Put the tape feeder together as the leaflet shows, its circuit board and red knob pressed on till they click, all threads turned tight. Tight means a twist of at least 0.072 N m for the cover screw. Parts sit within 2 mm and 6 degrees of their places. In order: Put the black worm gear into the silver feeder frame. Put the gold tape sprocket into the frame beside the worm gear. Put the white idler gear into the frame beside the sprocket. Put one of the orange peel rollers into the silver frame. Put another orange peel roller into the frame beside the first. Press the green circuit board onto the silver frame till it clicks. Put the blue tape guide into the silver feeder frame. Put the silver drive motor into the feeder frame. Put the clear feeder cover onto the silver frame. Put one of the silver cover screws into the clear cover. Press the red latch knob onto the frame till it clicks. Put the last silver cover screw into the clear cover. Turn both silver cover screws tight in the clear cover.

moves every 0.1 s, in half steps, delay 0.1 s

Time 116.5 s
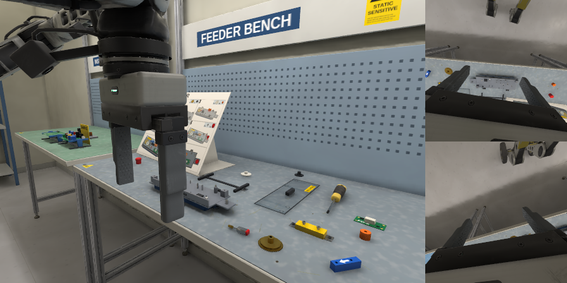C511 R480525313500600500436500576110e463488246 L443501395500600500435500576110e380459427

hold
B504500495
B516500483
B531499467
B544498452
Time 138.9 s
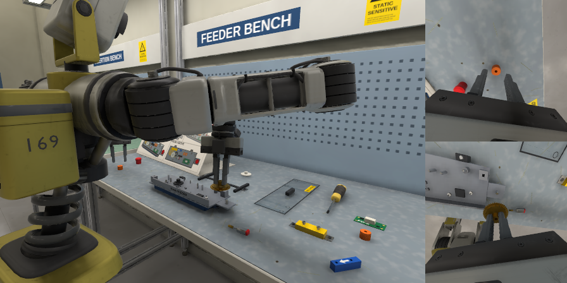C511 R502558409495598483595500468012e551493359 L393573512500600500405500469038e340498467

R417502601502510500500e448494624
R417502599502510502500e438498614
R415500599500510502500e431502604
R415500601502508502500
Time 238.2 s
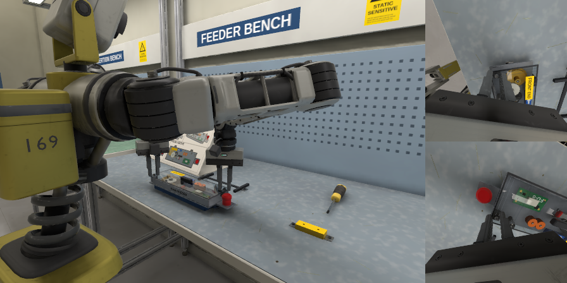C511 R509570425500600500400500505017e548493369 L445570458500600500585500553017e386480480

R500504500500476500500 L500504500500476500500
R500504500 L500504500500496500500
R500504500500508500500 L500504500500508500500
R500504500500548500500 L500504500500550502500
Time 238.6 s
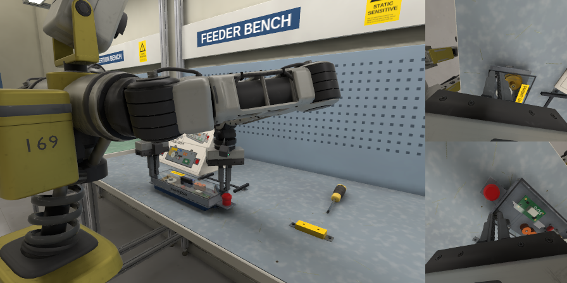C511 R509570425500600500401500486008e548493369 L445570458500600500573500569008e386480480

R500504500500592500500e500496500 L500504500500594502500
R500504500500610500500 L500504500500614500500
R500504500500614500500 L500504500500618500500e498504502
R502504500500616502500 L500504500500618500500
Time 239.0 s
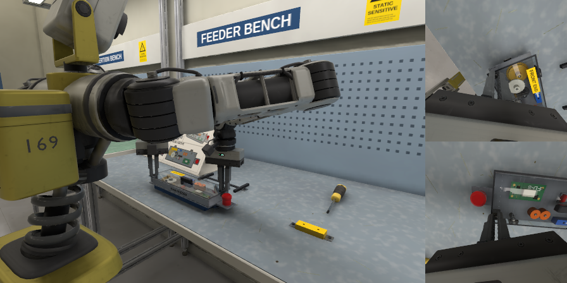C511 R509570425500600500413500548008e548493369 L445570458500600500600500509008e386481480

R502504500500616500500 L500504500500618500500
R502504500500616500500e500500502 L500504500500618500500e500504500
R502504500500616500500 L500504500500618500500
R502504500500616500500 L500504500500618500500
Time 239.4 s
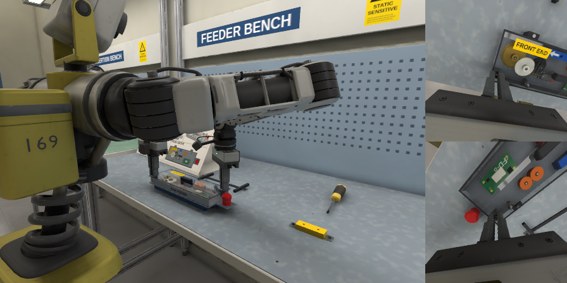C511 R508570425500600500479500598008e548493369 L445570458500600500571500429008e385481480

R502504500500616500500 L500504500500618500500
R502504500500616500500e500498500 L500504500500620500500e500504500
R502504498500616500500 L500504500500620500500
R502504498500616500500 L500504500500618500500
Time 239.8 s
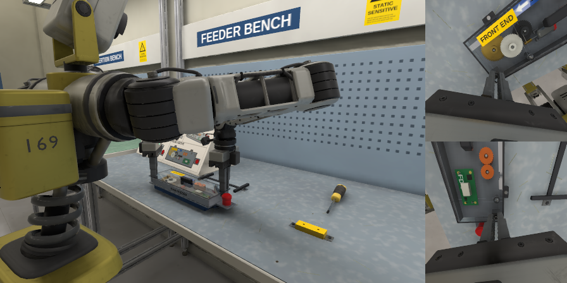C511 R509570426500600500560500580008e548493369 L445570458500600500490500400008e385483480

R502504498500616500500e500498500 L500504500500618500500e500504502
R502504498500614500500 L500504500500618500500
R502504498500614500500 L500504500500618500500
R500504498500616500500 L500504500500618500500e500502500
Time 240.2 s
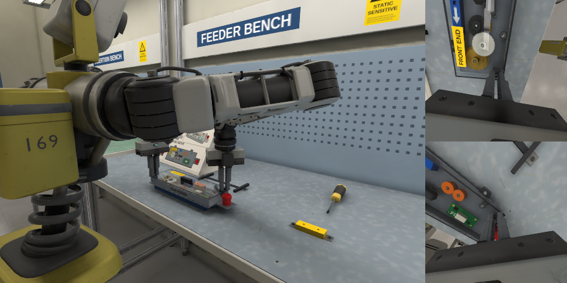C511 R509570426500600500600500508008e548493369 L445570458500600500418500443008e385483481

R500504498498616500500 L500504500500618500500
R500504498498616500500e498498504 L500504500500620500500
R500504498500616500500 L500504502500620500500
R500504498500616500500 L500504502500618500500
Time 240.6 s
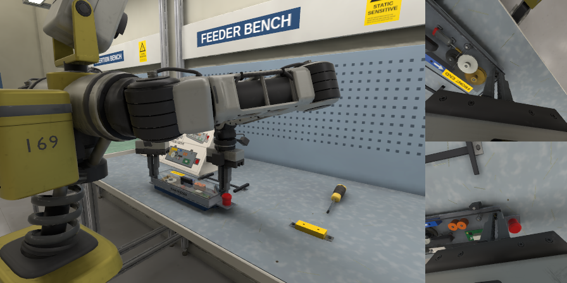C511 R509570426500600500571500430008e548493369 L445570458500600500404500527008e384484481

R500504498500616500500e500498500 L500504500500618500500e502500500
R500504498500616500500 L500504500500618500500
R500504498500616502500 L500504500500618500500
R500504498500616502500e498500502 L500504500500620500500
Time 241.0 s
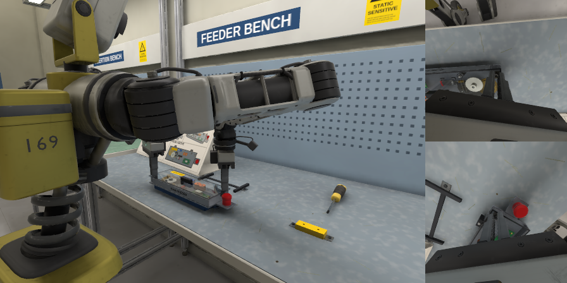C511 R509570425500600501494501400008e548493369 L445570458500600500459500591008e384484481

R500504500498608500500 L500504500500612500500
R498504500498568500500 L500504500500570500500
R498504500500526500500 L500504500500526500500
hold
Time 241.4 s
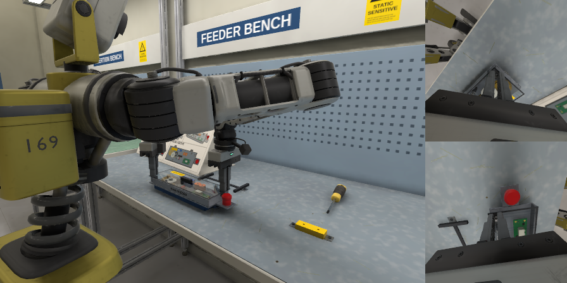C511 R509570425500600500438500421008e548493369 L445570458500600500520500598008e383486481

hold
R500504500500502500512 L500504500500502500512
hold
hold
